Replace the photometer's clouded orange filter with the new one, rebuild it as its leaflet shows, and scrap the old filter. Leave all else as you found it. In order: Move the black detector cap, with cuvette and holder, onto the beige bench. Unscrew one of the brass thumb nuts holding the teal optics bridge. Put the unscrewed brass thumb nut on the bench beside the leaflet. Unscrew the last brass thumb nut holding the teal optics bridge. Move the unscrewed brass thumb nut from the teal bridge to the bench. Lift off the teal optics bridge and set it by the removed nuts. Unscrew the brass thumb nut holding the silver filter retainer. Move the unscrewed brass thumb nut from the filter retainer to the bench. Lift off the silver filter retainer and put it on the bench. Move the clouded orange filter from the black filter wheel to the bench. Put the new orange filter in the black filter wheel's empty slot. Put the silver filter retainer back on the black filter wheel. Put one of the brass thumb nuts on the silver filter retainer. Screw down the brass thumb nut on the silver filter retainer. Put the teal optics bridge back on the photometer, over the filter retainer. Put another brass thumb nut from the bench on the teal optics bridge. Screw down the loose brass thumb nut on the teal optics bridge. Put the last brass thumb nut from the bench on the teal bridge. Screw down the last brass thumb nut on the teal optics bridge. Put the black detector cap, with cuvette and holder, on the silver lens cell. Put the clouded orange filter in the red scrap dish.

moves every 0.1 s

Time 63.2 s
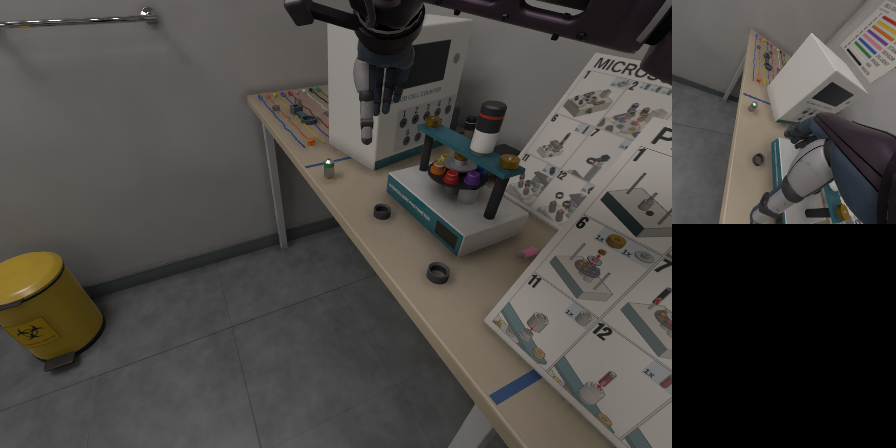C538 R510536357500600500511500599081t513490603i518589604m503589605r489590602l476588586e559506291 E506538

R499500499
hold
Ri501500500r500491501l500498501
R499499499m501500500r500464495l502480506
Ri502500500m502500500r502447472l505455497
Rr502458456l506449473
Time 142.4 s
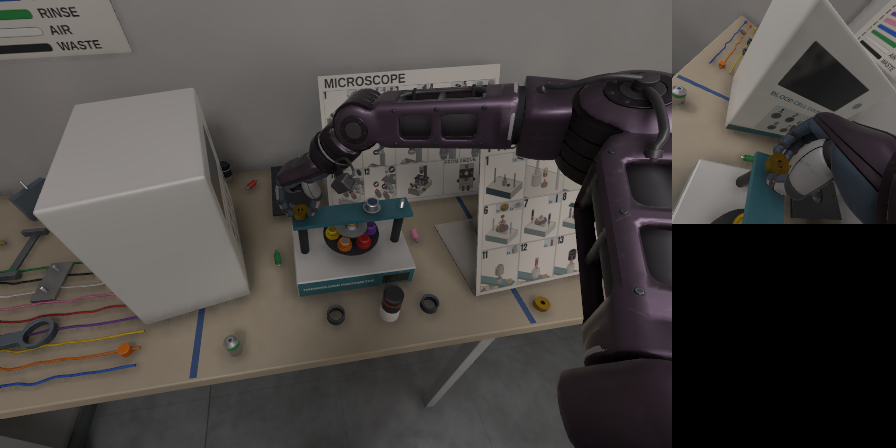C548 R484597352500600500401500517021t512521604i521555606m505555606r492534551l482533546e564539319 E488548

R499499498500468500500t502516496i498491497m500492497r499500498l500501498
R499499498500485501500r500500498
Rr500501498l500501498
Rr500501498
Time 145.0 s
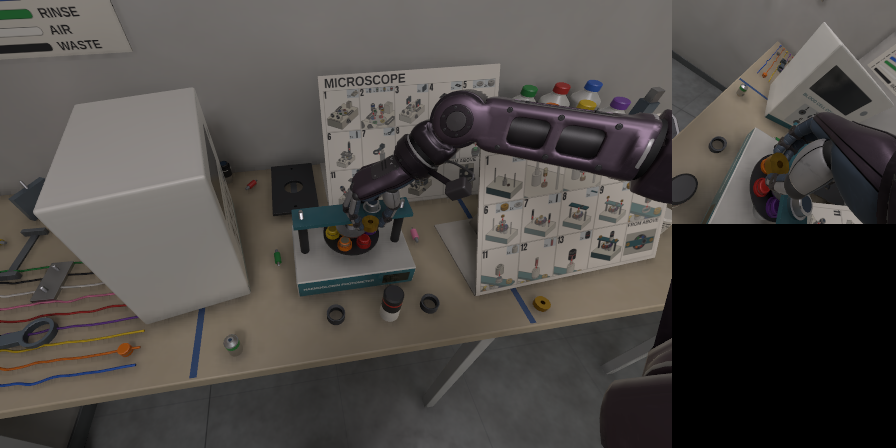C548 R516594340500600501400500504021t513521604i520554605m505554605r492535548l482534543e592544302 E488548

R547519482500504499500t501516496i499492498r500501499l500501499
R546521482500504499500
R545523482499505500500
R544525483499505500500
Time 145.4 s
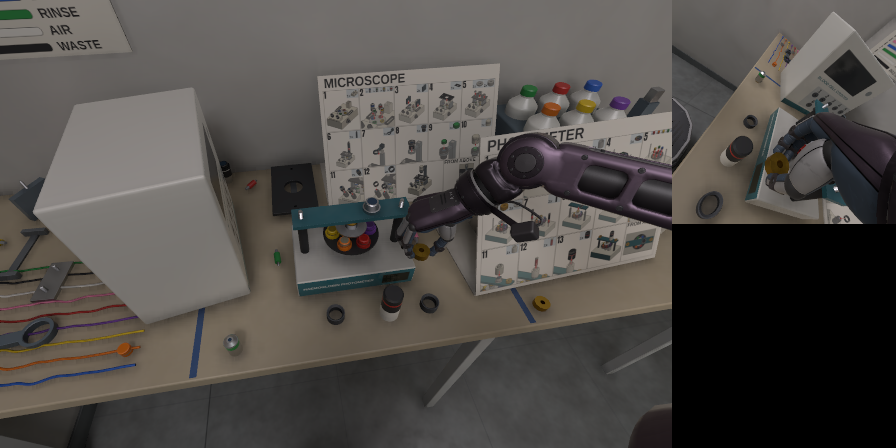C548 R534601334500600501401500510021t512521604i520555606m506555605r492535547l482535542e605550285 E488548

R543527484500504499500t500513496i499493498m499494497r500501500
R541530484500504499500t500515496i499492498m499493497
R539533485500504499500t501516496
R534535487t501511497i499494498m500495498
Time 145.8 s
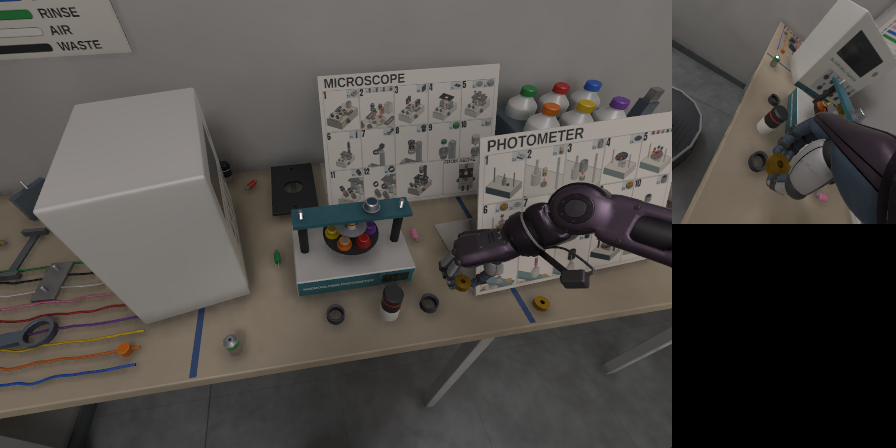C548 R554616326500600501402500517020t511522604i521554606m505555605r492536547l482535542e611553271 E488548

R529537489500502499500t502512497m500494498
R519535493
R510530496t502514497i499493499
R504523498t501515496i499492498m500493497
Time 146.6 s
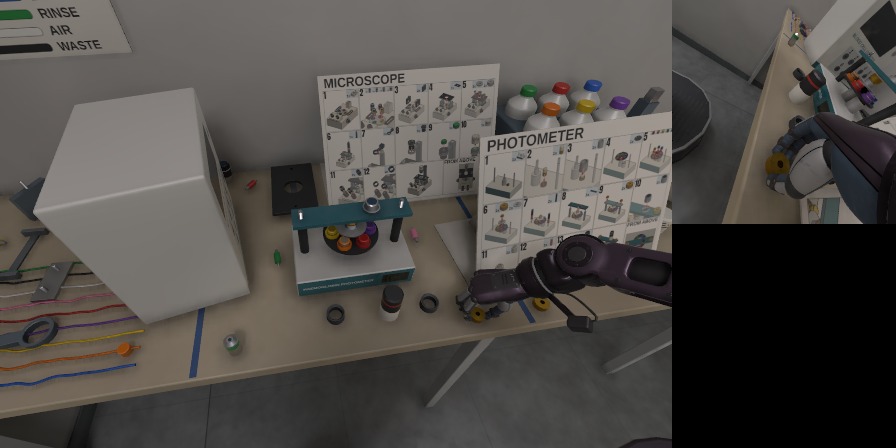C548 R564635322501600501402501519020t512521604i521554606m505555605r492536547l482535542e611555271 E488548

hold
Rt502512497i499494498m500494498
Rt501504499i500498499m500498499
Rt500499500i500501500m500501500
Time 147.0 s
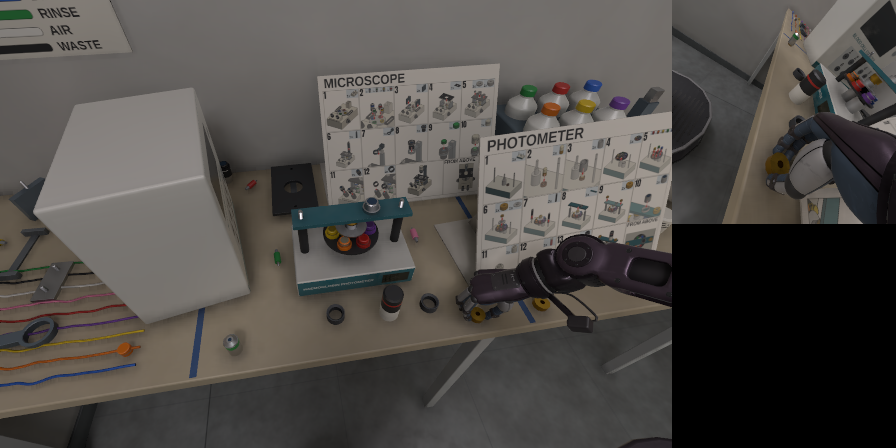C548 R564635322501600501402501519022t512521604i521555606m505555605r492536547l482535542e611555271 E488548

Rt500497500i500503500m500503500
Rt500495500i500505500m500505500
Rt500489500i499513500m500512500r500499504l501498502
Rt501493500i499510500m500509500r500499503l500498504
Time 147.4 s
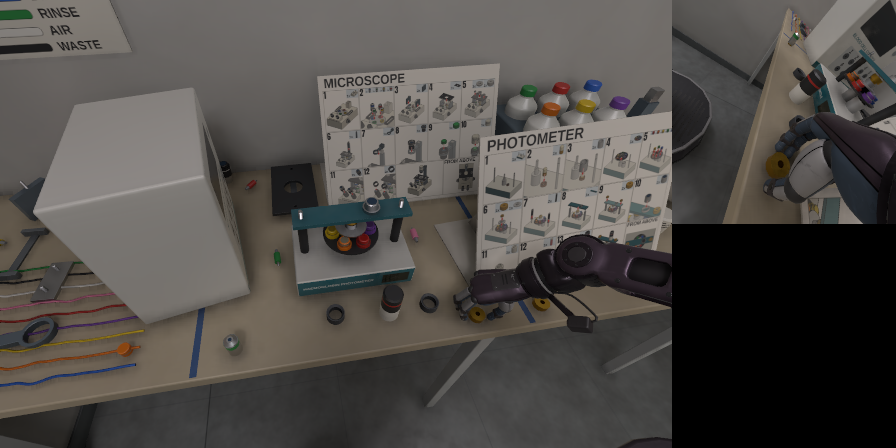C548 R564635322501600501402501519039t512513605i520564606m505564605r492536549l482534544e611555271 E488548

Rr500498505l500499503
Rt501500500i500501500r500500503l500500505
Rr499501503
Rr500500502
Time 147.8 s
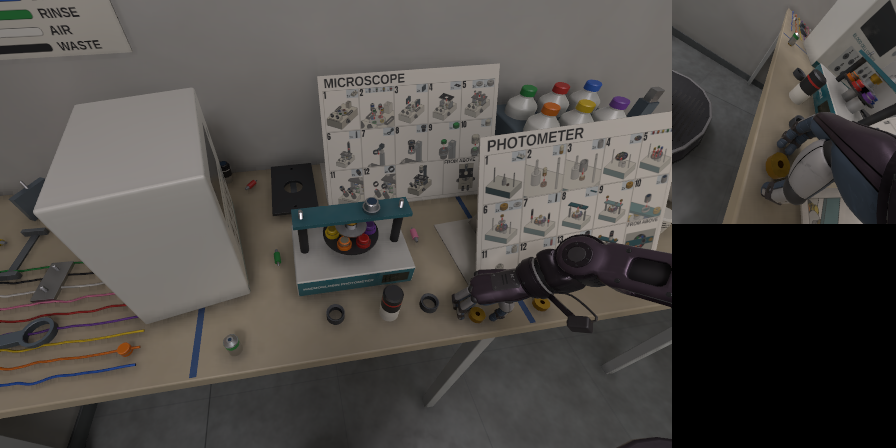C548 R564635322501600501402501519043t513511605i520567606m505567605r491535553l482533549e611555271 E488548

hold
R499497500l500500501
R499485500r500499501
R497472500
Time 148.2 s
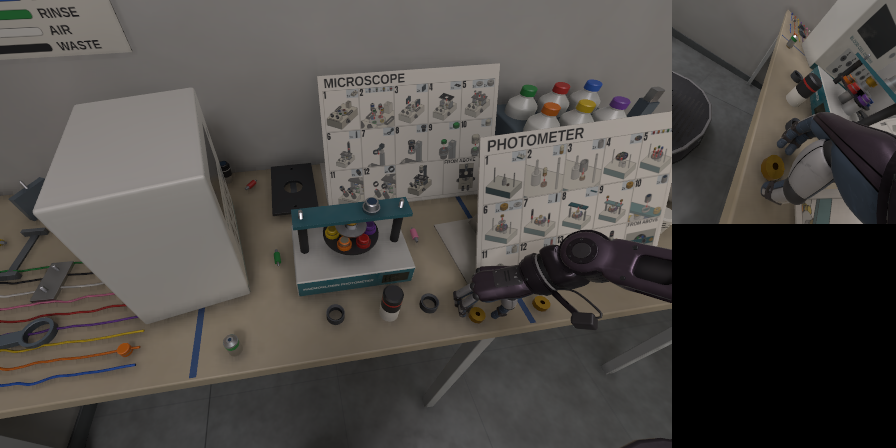C548 R564631322501600501402501519043t513511605i520567606m505567605r492534555l482533550e611555269 E488548

R493460503
R488454507r500500501
R480455511
R474458515
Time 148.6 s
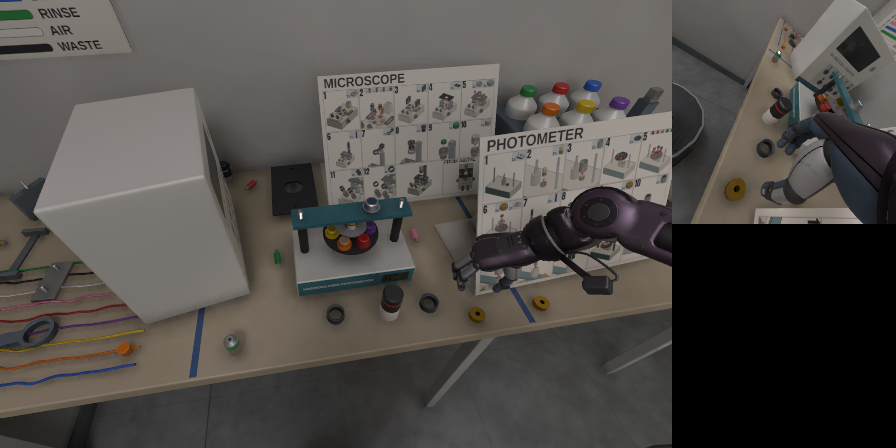C548 R558612326501600501402501519043t513511605i520567606m505567605r492534556l482533550e612553267 E488548

R468462518499502501500
R464467520500506501500
R461472521500515500500
R460476522500525500500
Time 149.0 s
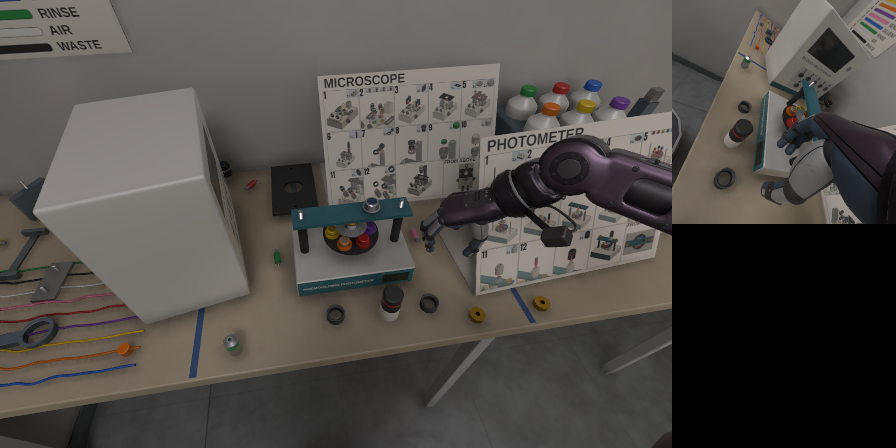C548 R545600334501600500405501530043t513511605i520567606m505567605r492534556l482533550e608551278 E488548

R462481521500531500500
R465485519500533500500
R466488519500533500500e481481529
R466490519501533501500
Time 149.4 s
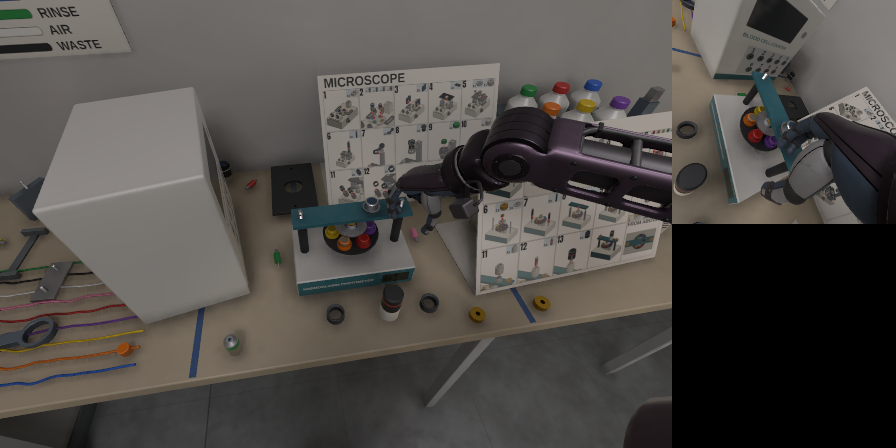C548 R529593343501600499428502570043t513511605i520567606m505567605r492534556l482533550e601547291 E488548

R465491520501534500500
R464494520501533500500
R465497519501529500500
R468500517500524500500e459489532
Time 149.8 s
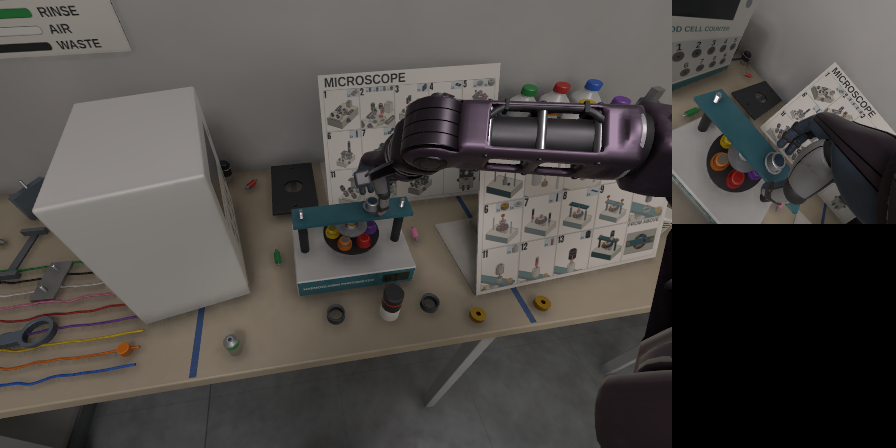C548 R513590352501600499472501596043t513511605i520567606m505567605r492534556l482533550e586541307 E488548

R476504512500516500500e469487521
R484506508501510500500e477489513
R492504503e488495506
hold
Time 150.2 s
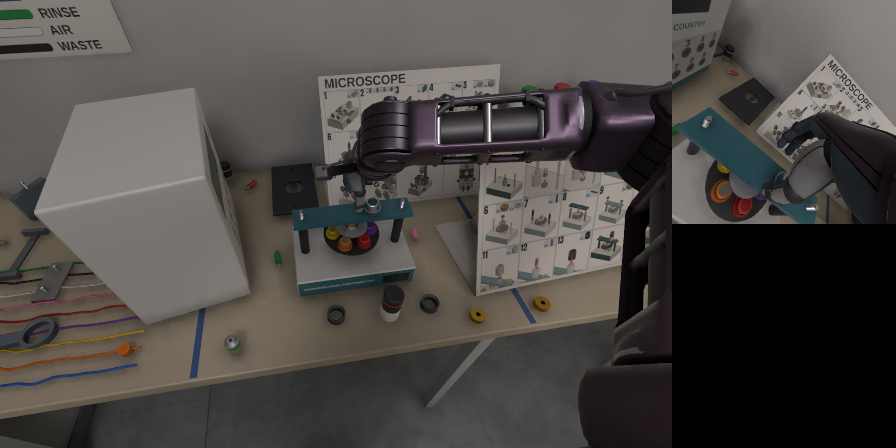C548 R508592356501600500484500599043t513511605i520567606m505567605r492534556l482533550e576537314 E488548

hold
R500500499500500500500
R499502499t500494500i500506500m500506500
R499511499500501501500
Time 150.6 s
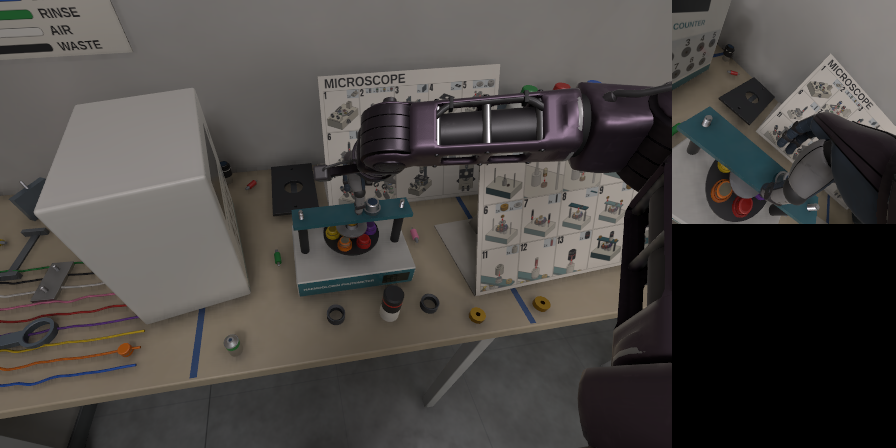C548 R507593356500600500484500599049t513509605i520570606m505570605r492534556l482533550e576537314 E488548

R498521499
R499522499
R499517499
R499509498
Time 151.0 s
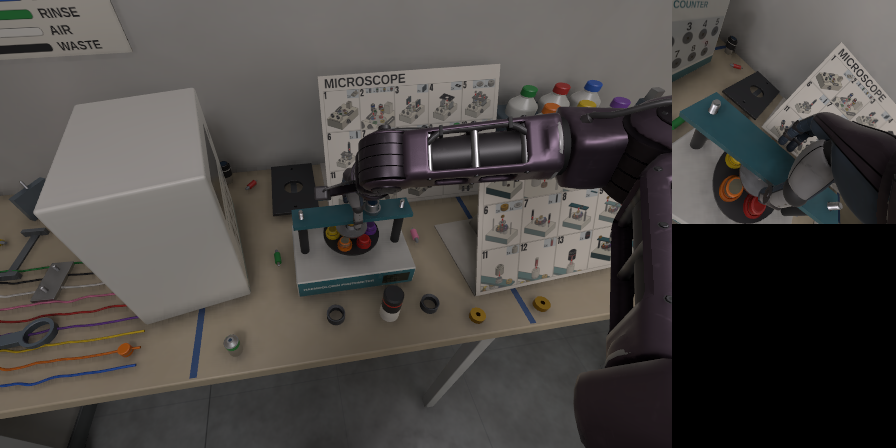C548 R507602356500600500485500599055t513506605i520573606m505573605r492534556l482533550e575542315 E488548

R499503498
hold
hold
Rt500506500i500497500m500495500
hold
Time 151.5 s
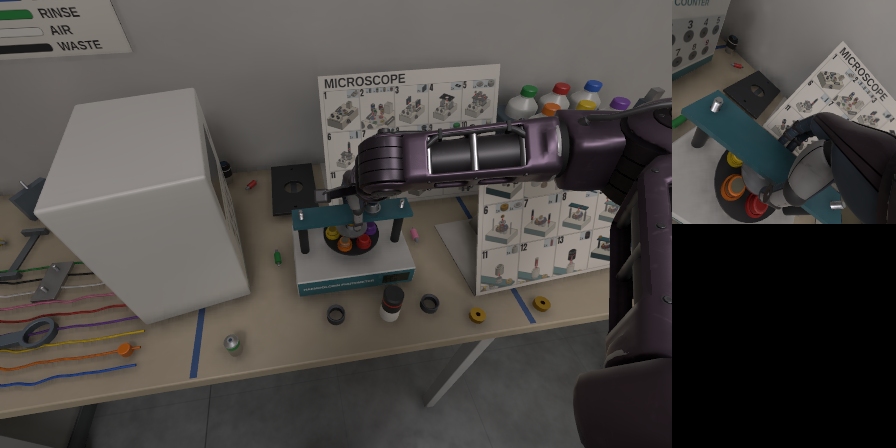C548 R507602355500600500485500599050t513509605i520572606m505570605r492534556l482533550e575543315 E488548

Rm500495500
Rt500504500i500497500m500495500
Rt500504500i500497500m500495500
Rt500504500i500496500m501500500
Rt500499500i500495500
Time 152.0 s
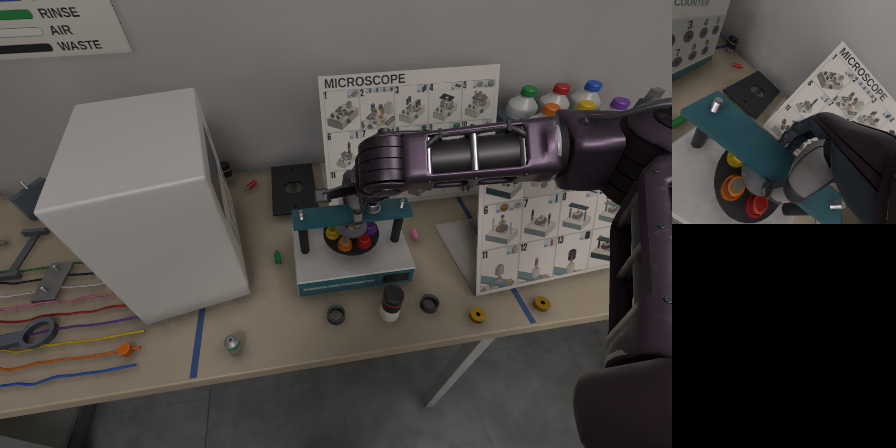C548 R507602355500600500485500599042t513512605i520567606m505567606r492534556l482533550e575543315 E488548

Ri500494500
Rt500507499i499497499m500496499
Rt501519497i499492498m499490498r500500498l501500498
Rt502529492i498486497m499486496
Rt503530492i499485497m499486496r500500497
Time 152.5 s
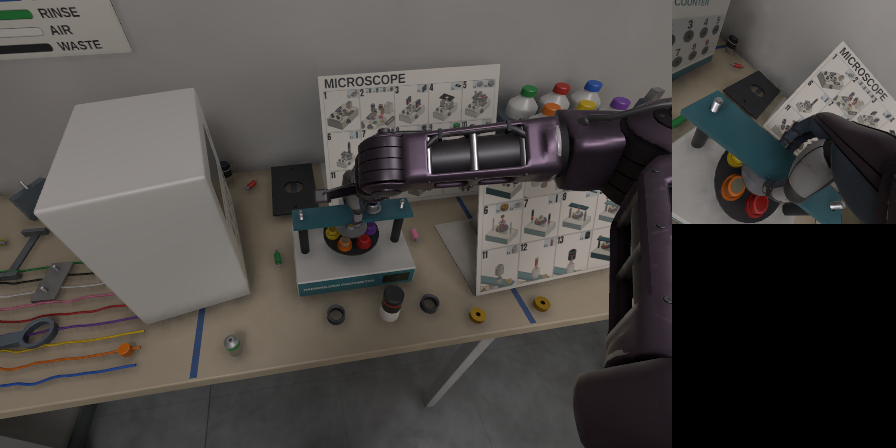C548 R507602355500600500485500599039t513514604i520565605m505565605r492534554l482533549e575543315 E488548

Rt503530491i499483497m500484496l500500498
Rr500500498
Rr500500498l500500498
Rm499485495r500500498l501500498
hold
Rt502530491r500500498l500500498
R499498499
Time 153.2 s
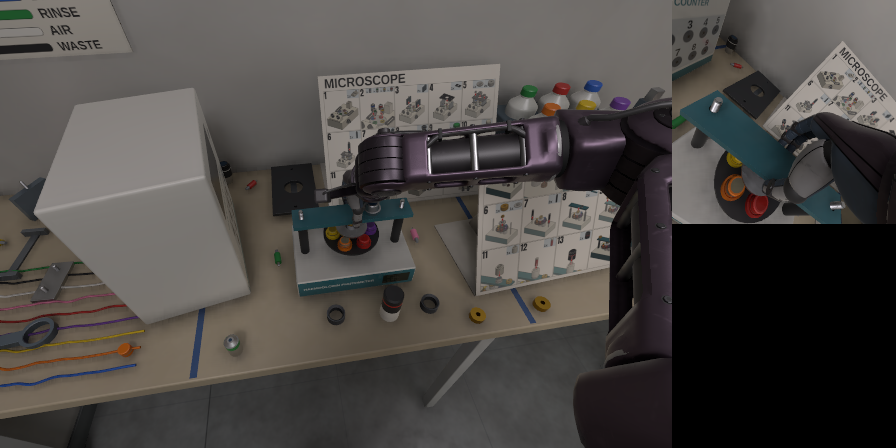C548 R507602355500600500485500599038t513514605i520565605m505565605r492534550l483533545e575543315 E488548

R499494499
R499490499r500501498l500501499
R500486499
R500484499e500490498
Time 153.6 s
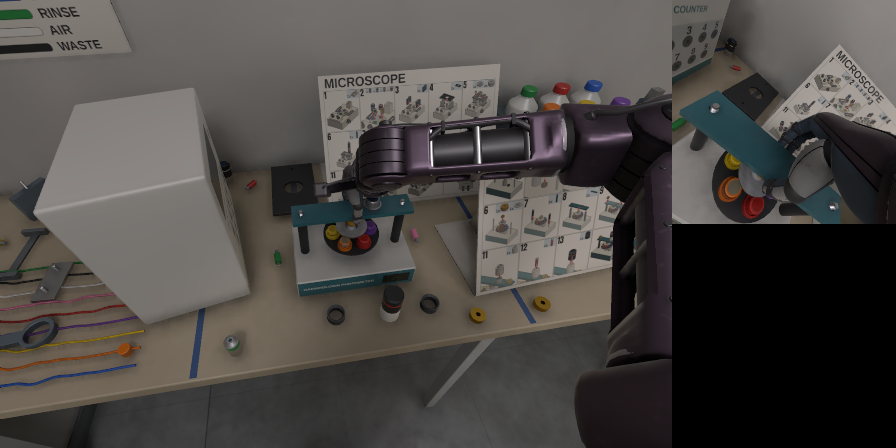C548 R507599355500600500485500599038t512514605i520565606m505565605r492534548l482534543e576541314 E488548

R499483499e500489498
R499485498r499501499l500501499e501492498
R499490498e502494498
Re501498499
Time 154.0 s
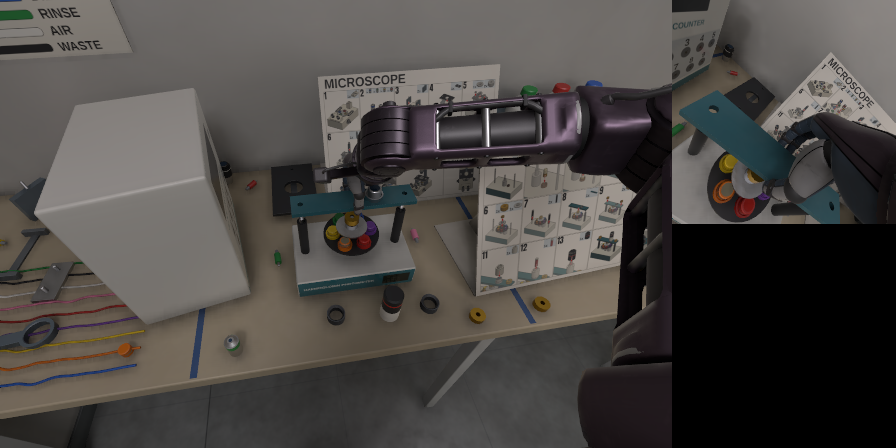C548 R507593355500600500485500599038t512514605i520565606m505565605r491535547l482535543e576538314 E488548

hold
hold
R502490498
R506481496e506486493
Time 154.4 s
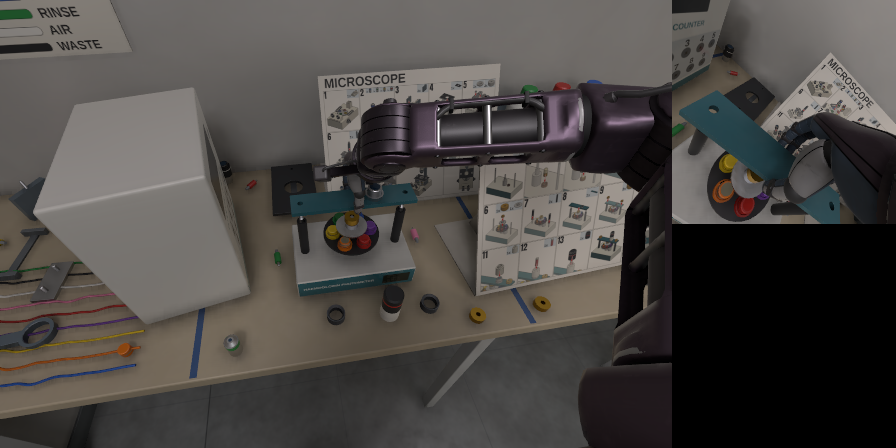C548 R508592355500600499485500599038t512514605i520565606m505565605r491535547l482535542e576537313 E488548

R517479492e517483485
R529482487e529489477
R541489482
R547496480
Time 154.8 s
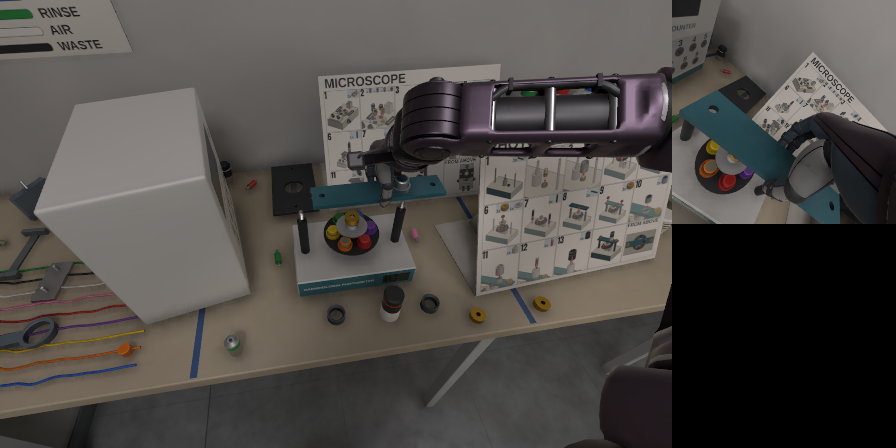C548 R517585352499600500485500599038t512514605i520565606m505565605r491535547l482535542e588533304 E488548

R549503479
R549508479
R547512479
R546515480
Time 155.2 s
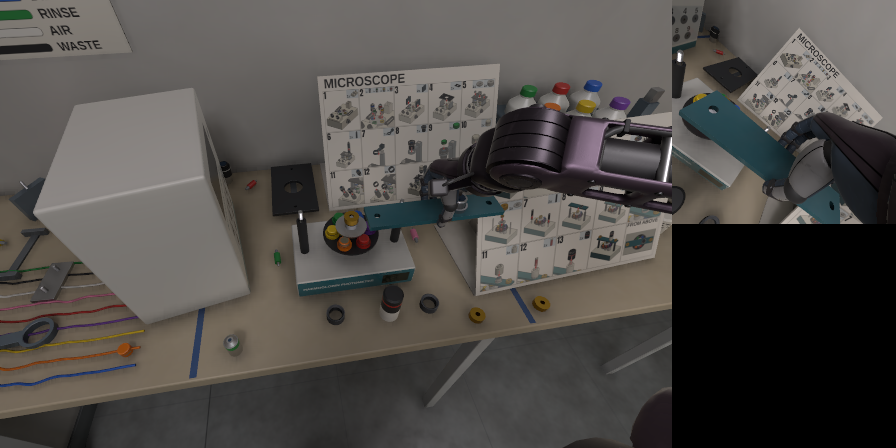C548 R541588342499600500485500599038t512514605i520565606m505565605r491535547l482535542e604543285 E488548

R545519480
R544522481500499499500
R543525482
R541528483500499499500
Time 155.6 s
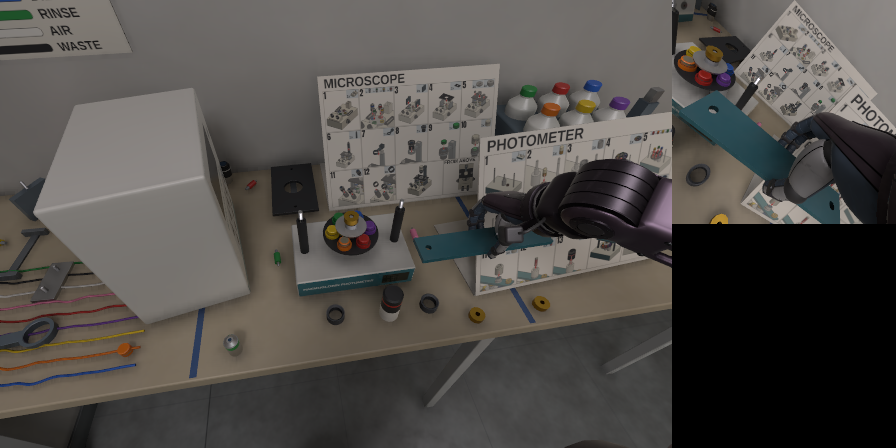C548 R560598334500600500484500599038t512514605i520565606m505565605r491535547l482535542e613554263 E488548

R538532484
R535536485500499500500e501516461
R529540487e500511470
R523541490e499505483
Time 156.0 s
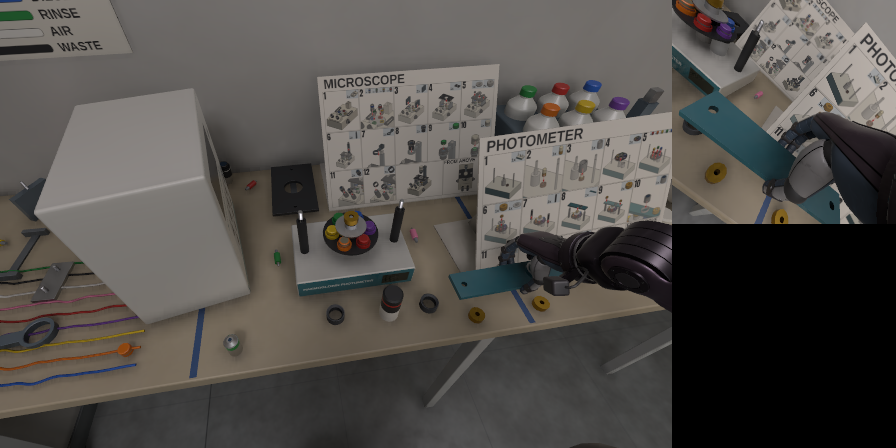C548 R576614328500600500483500598038t512514605i520565606m505565605r491535547l482535542e614561247 E488548

R515539493500499499500e500498495
R509534497e501493506
R503526499e501491512
R500519499e501492511
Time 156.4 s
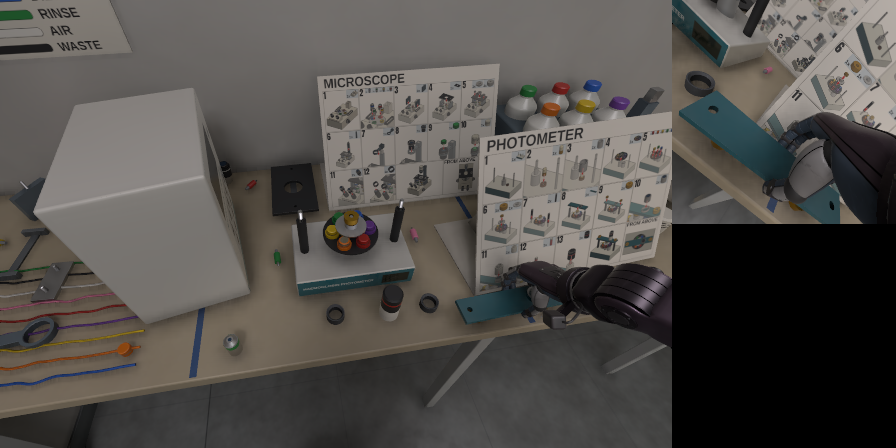C548 R581629326500600500481500598038t512514605i520565606m505565605r491535547l482535542e614558248 E488548

R498509499
hold
R499499500
hold
hold
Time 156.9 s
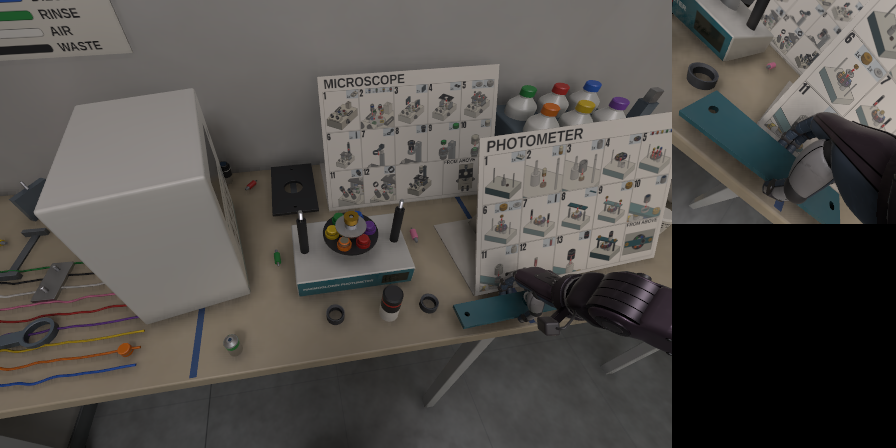C548 R581632325500600500482500598038t512514605i520565606m505565605r491535547l482535542e614558250 E488548

R499500500
R499502500t504530490r500501500
R498503500e500496506
R498502500
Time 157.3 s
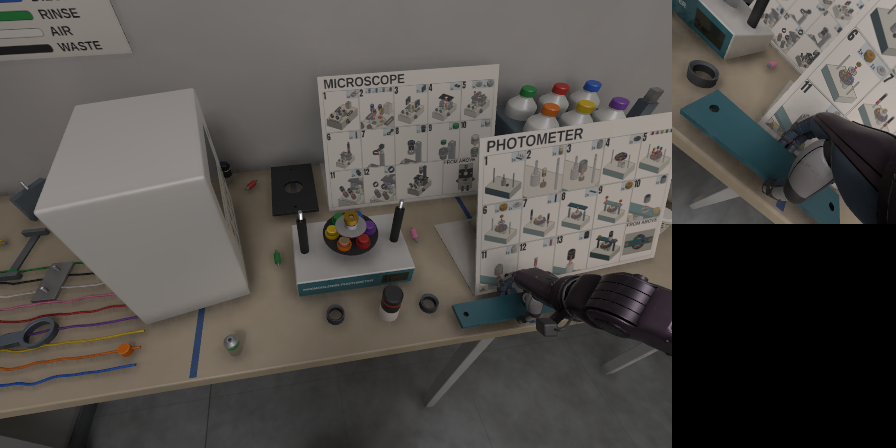C548 R581633325500600500482500598038t513514604i520565606m505565605r491536547l482535542e614557251 E488548

R499502500
R499502500
R499503500e500497505
R499503500e500495506
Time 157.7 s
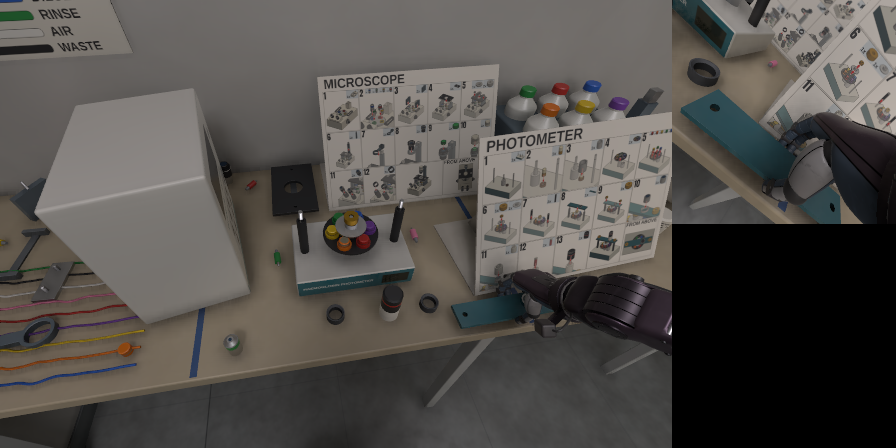C548 R581634326500600501482499598038t513514604i520565606m505565605r491536547l482535542e614556253 E488548

R499499500e500502497
hold
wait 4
R499500500t501516497i499492499m500492498
Rt499500500i500499500m500499500
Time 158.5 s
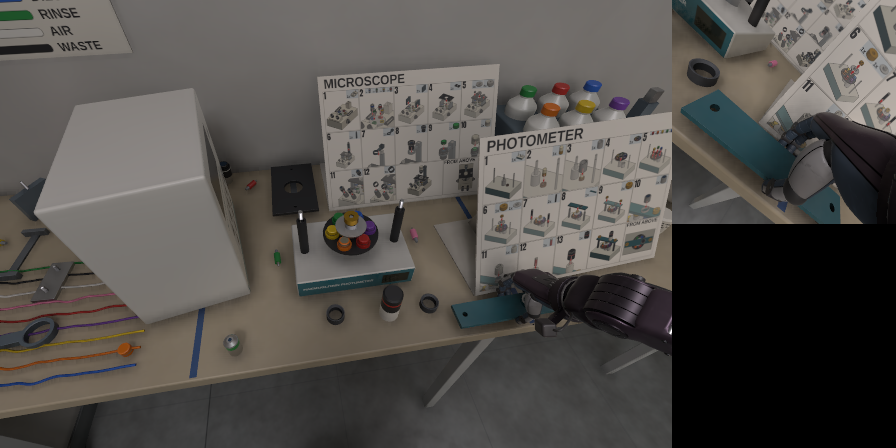C548 R581634326500600500482500598039t513514604i520565606m505565605r491536547l482535542e614557252 E488548

Rt500498500i500502500m500502500
Rt500496500i500504500m500504500
Rt500491500i500510500m500510500r500500501l500500501
Ri500508500m500508500r500497503l500498504
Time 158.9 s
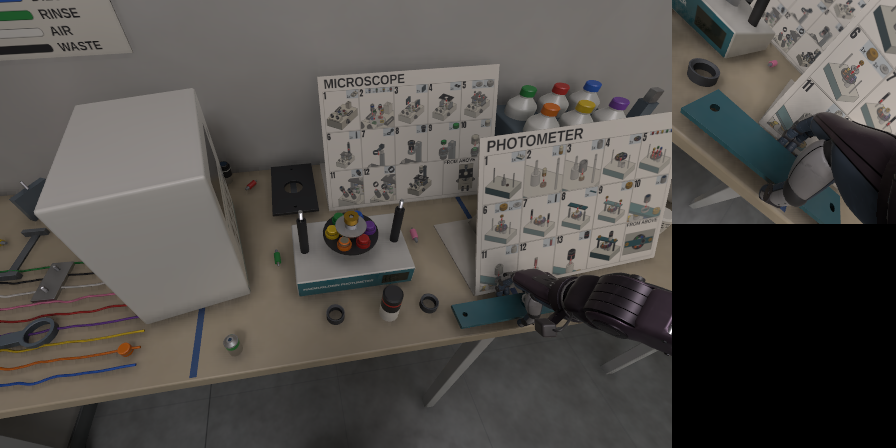C548 R581634326500600500482500598054t513506604i520573606m506572605r491536547l482535543e614557252 E488548

Rt500496500i500503500m500503500r500499504l500499503
Rr500499503l501499505
Rt500501500r500501504l501499503
Rl501499503
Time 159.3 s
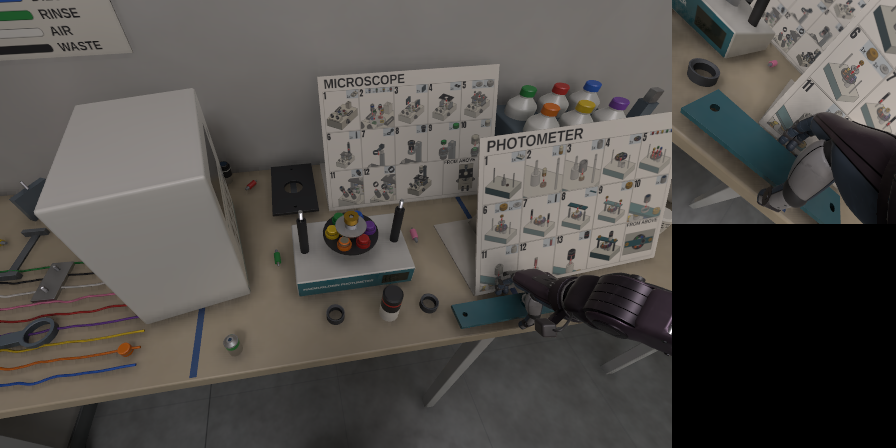C548 R581634326500600500482500598057t513504604i520574606m506573605r492534552l482533548e614557252 E488548

R499492500
R499478500r500500502l500500501
R494467502500499500500l500500501
R485462505500498500500
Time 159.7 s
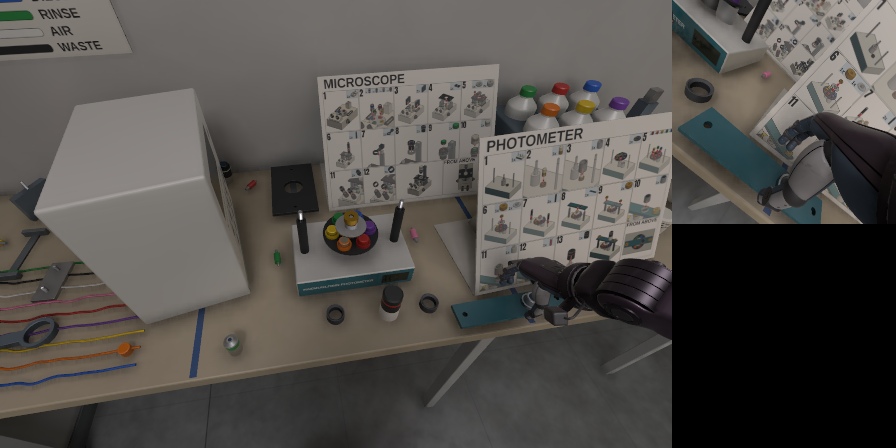C548 R579623326500600501481499598056t513505604i520573606m506573605r492535555l482533550e614555249 E488548

R474462510500497500500r500499501
R465465514499497500500
R459469517499496500500
R455472518500495500500
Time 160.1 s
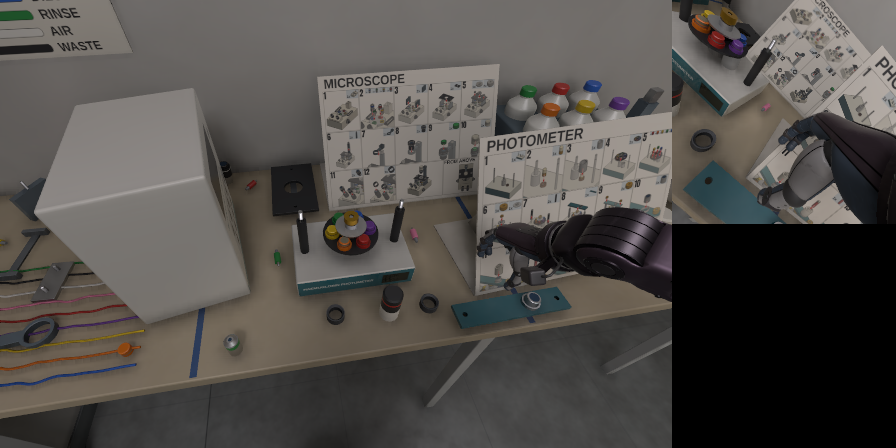C548 R564609332500600500475500597056t513505604i520573606m506573605r492534556l482533550e614554257 E488548

R453474519500495500500
R452476519500495501500
R452479519500495501500
R451481519500495500500e478487549
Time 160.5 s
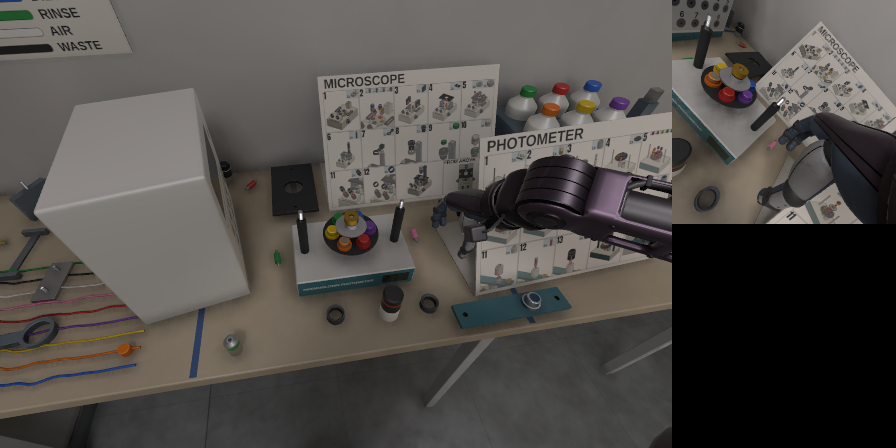C548 R544599340500600500468500595056t513505604i520573606m506573605r492534556l482533550e609551277 E488548

R450483520500495500500e473484549
R449485520501495500500
R449487519501496500500
R451490519500496500500
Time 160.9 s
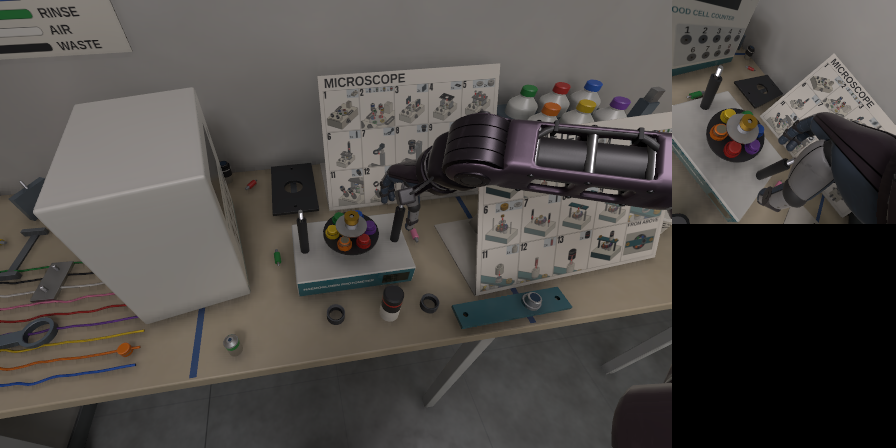C548 R523593349500600500462500593056t513505604i520573606m506573605r492534556l482533550e596544298 E488548

R454495518500497500500
R460500515
R470505511501499501500
R482509506
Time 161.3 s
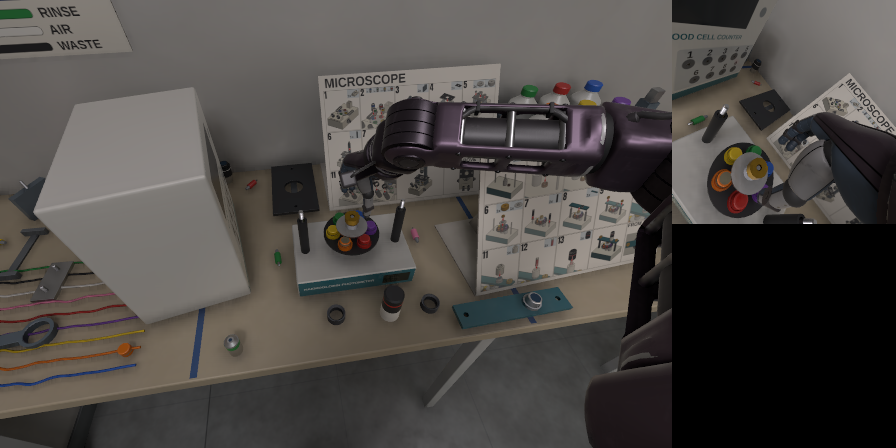C548 R508594355500600499460500591056t513505604i520573606m506573605r492534556l482533550e582543311 E488548

R491509502
hold
hold
hold
Ri499501500m500499500
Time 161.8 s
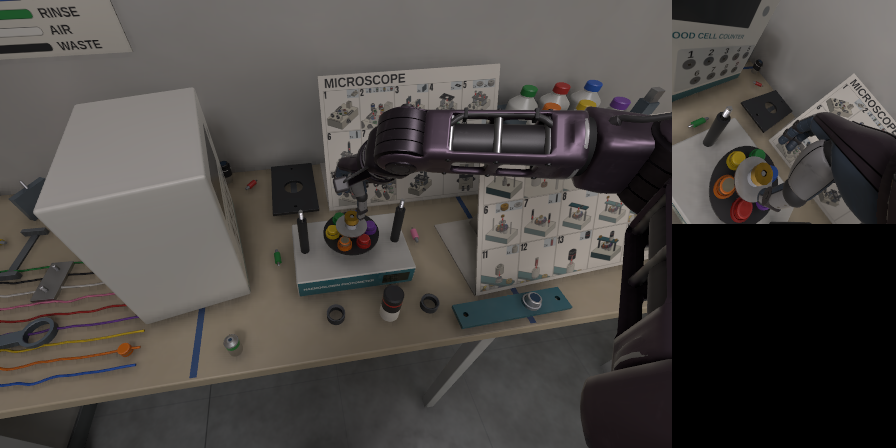C548 R506595356500600500460500591056t513505604i520574606m506573605r492534556l482533550e580544312 E488548

Rt500497500i498505500m499489497
Rt500491501i496510500m499472483
Rt499487499i494513498m499468468
Rt500489498i495509498m500478466
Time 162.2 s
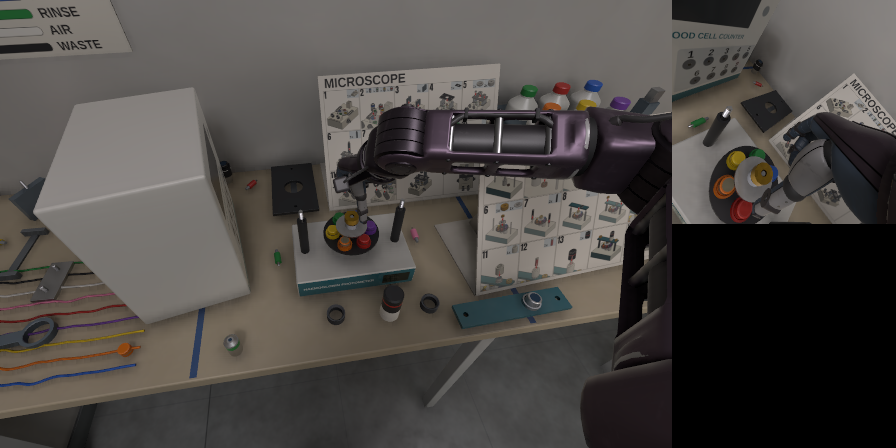C548 R506595356500600500460500591057t512494604i515586605m504541580r492534556l482533550e580544312 E488548

Ri498505498
Ri498502499
Ri499501500m501499495
Rm500500496
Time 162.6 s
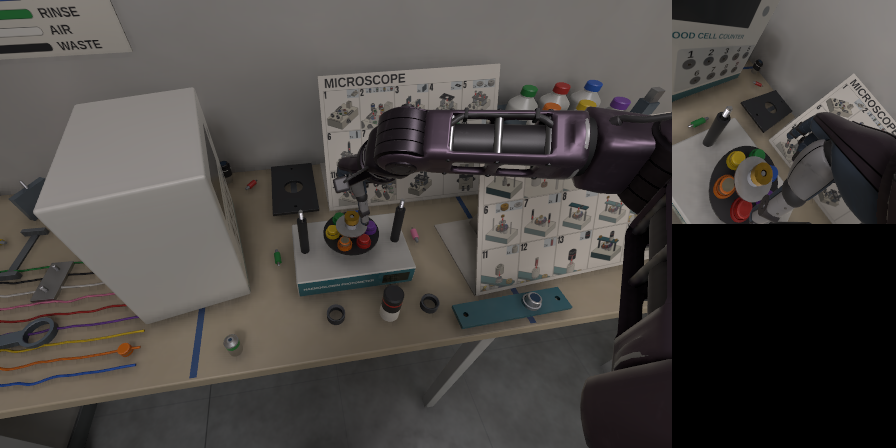C548 R506595356500600500460500591061t513490603i513590604m505537564r492534556l482533550e580544312 E488548

hold
R499501499t500507501i500495501m500500499
R500510499t500517501i500488501
R500520498t500516501i500488501
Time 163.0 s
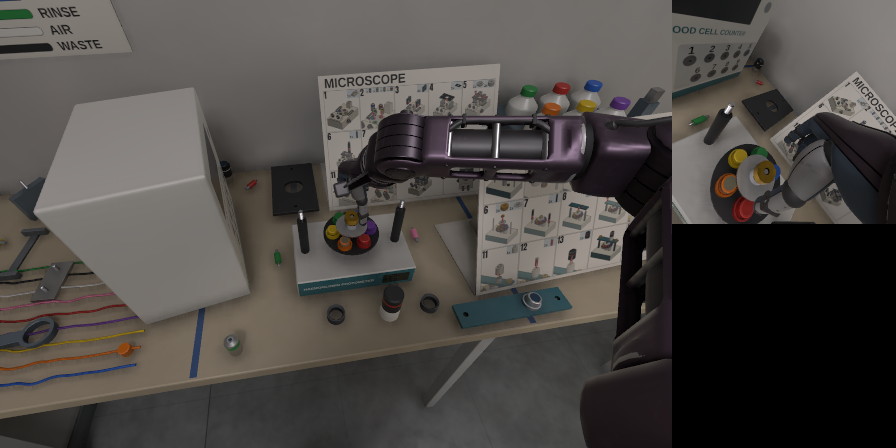C548 R506598356500600500460500591044t513501604i513579606m505537562r492534556l482533550e580545312 E488548

R500521498t500513500i500491499e499507501
R500517499t500512500i500491499
R499510499t500507500i500489500
Rt500505500i500495500
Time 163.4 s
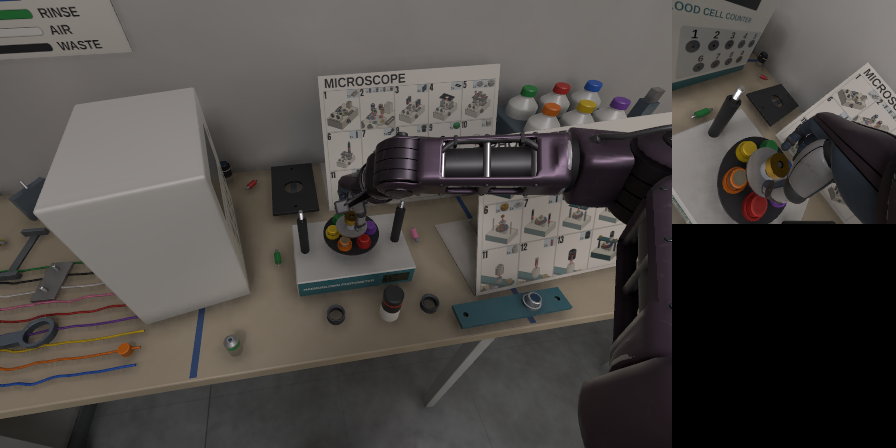C548 R506605356500600500460500591026t513513604i513568605m505537562r492534556l482533550e580548313 E488548

Ri500495500
Rt500505499i500494499
Rt500501500i500497500
Rt501510499i501490499m500500499r500500499l500500499
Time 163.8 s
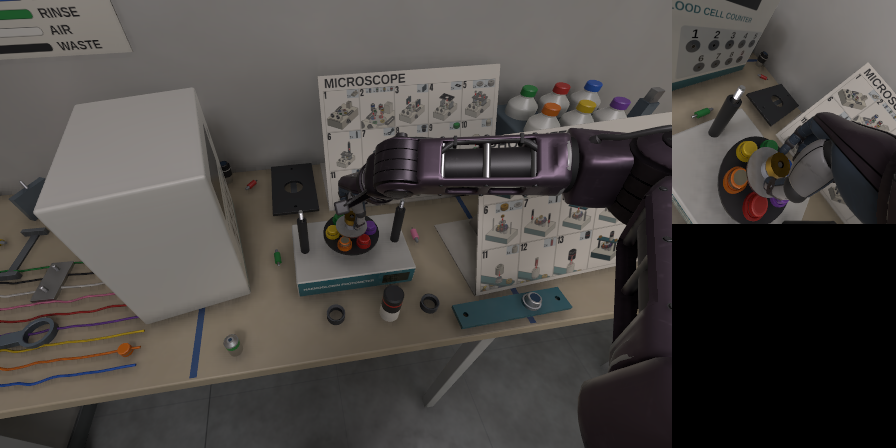C548 R506605356500600500460500591019t513517604i513561605m505537562r492534556l482533550e579548313 E488548

R500500499t500499501i500501501m500500501r500499500l501500500
R501500500m500500501r500500501l501500500
Rt499495500i499505500r500500501
Rt500498500
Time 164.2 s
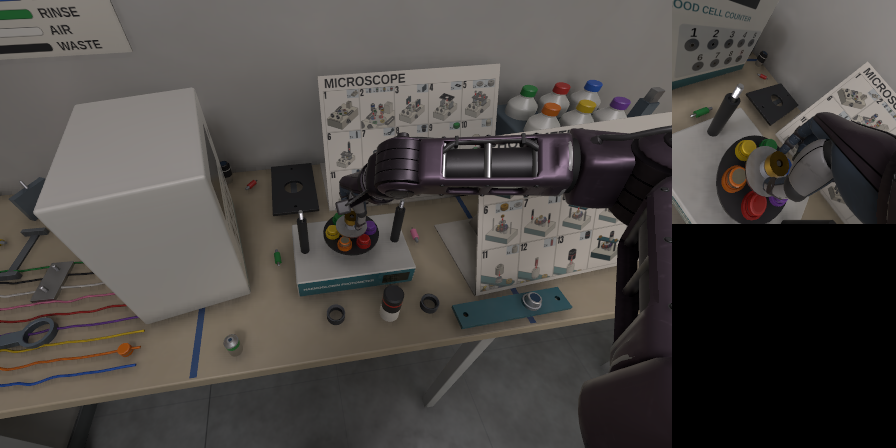C548 R507605356500600500460500591021t513516605i513562605m505537563r492534556l483533550e580548313 E488548

hold
hold
Rt500506500i500496500
hold
Rt500506500i500496500
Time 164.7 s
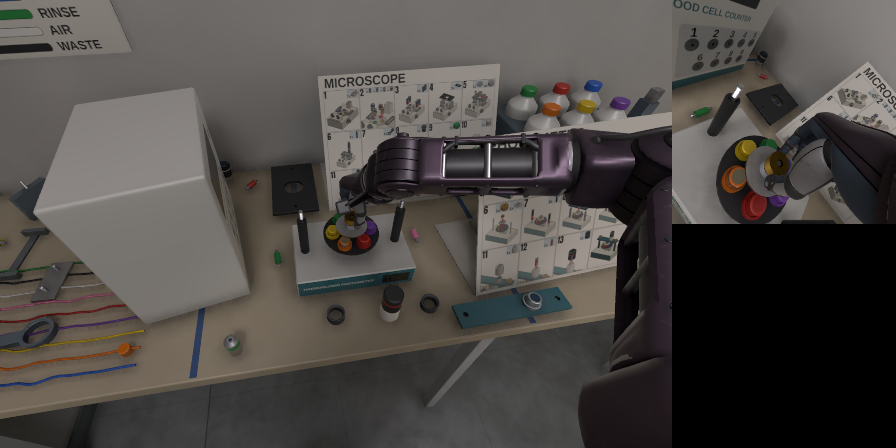C548 R507605356500600500460500591016t513520605i513560605m505537563r492534556l483533550e580548313 E488548

Rt499500500i500496500
Rt500499500i500496500
Ri500496500
Rt501507499i501495499m500500499r500500499
Rt502525492i503479492m500500498r500500498l500500499
Rt504538482i506466482m500500497r500500497l500500498
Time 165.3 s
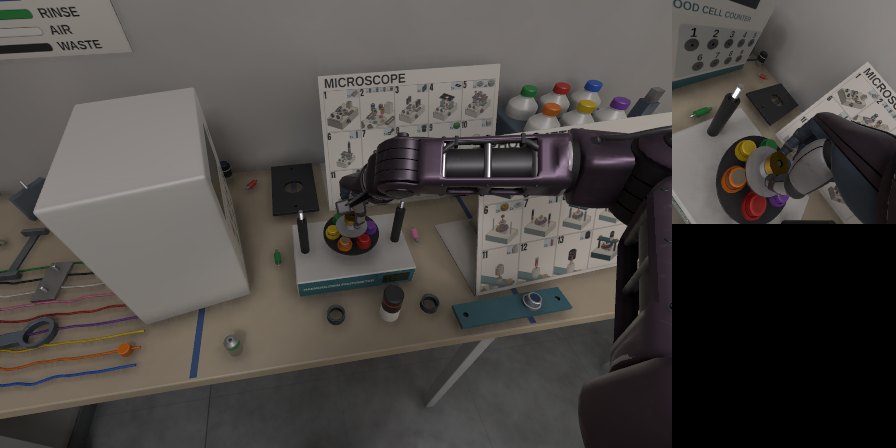C548 R507605356500600500460500591012t513521605i513556605m505537562r492534555l483533550e580548313 E488548

Rt505542477i508462477m500500497l500500498
R499499499i508462476m500500497r500500497l500500498
Rm500500497l500500498
Ri508461476r500500498
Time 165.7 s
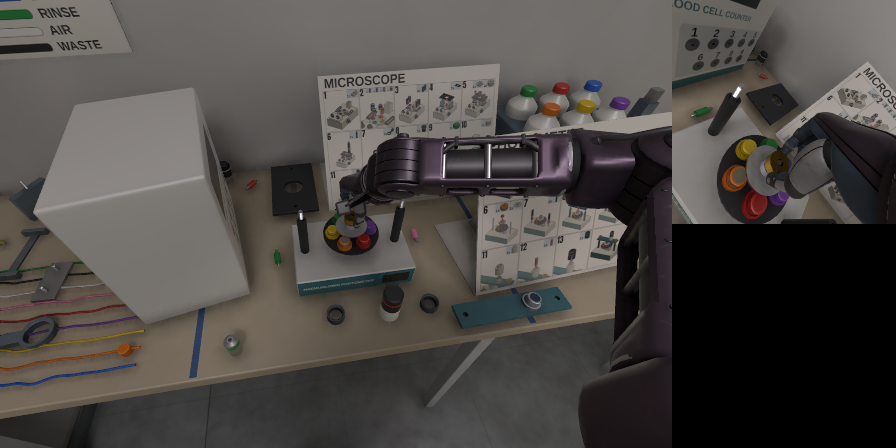C548 R507605356500600500460500591011t513523604i513556605m505537558r492533551l482533547e580548313 E488548

Rm500500497r500500498l501501498
R499499500500496499500
R499499500500493500500m500500498r500500498l500500498
R500499500500490500500m500500498r500501498l500500498
